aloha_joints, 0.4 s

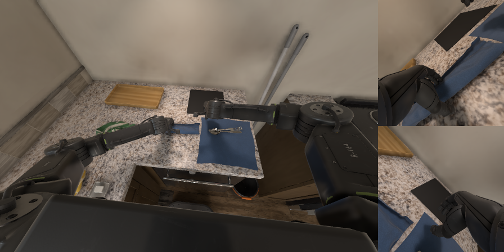R joints 79 25 -105 92 31 -59 86, 590 -39 1012, 12 2 -99, 99 9 12, 35, tips 12 16 104, 18 63 105, 3 63 105, -10 63 102, -23 66 92. L joints 42 42 -70 104 18 -65 67, 519 152 940, 2 0 -100, -100 0 -2, 58, tips 13 -4 105, 18 -74 105, 3 -75 105, -11 -75 102, -23 -75 92. Torso joints 881. Base. Head 6 54. Camera 127 8 1541, 58 6 -81, 10 -100 0
[0.731, 0.731, -1.228, 1.809, 0.321, -1.142, 1.170, 0.72, 0.013, -0.004, 0.105, 0.018, -0.074, 0.105, 0.003, -0.075, 0.105, -0.011, -0.075, 0.102, -0.023, -0.075, 0.092, 1.372, 0.430, -1.828, 1.605, 0.544, -1.037, 1.507, 0.43, 0.012, 0.016, 0.104, 0.018, 0.063, 0.105, 0.003, 0.063, 0.105, -0.010, 0.063, 0.102, -0.023, 0.066, 0.092, 0.881, 0.000, 0.000, 0.000, 0.100, 0.948]

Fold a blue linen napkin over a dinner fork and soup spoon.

[0.734, 0.710, -1.228, 1.758, 0.322, -1.114, 1.156, 0.72, 0.013, -0.004, 0.105, 0.018, -0.075, 0.105, 0.003, -0.075, 0.105, -0.011, -0.075, 0.102, -0.023, -0.076, 0.092, 1.372, 0.430, -1.828, 1.605, 0.544, -1.037, 1.507, 0.43, 0.013, 0.016, 0.104, 0.018, 0.063, 0.105, 0.003, 0.063, 0.105, -0.010, 0.063, 0.102, -0.023, 0.065, 0.092, 0.881, 0.000, 0.000, 0.000, 0.100, 0.948]
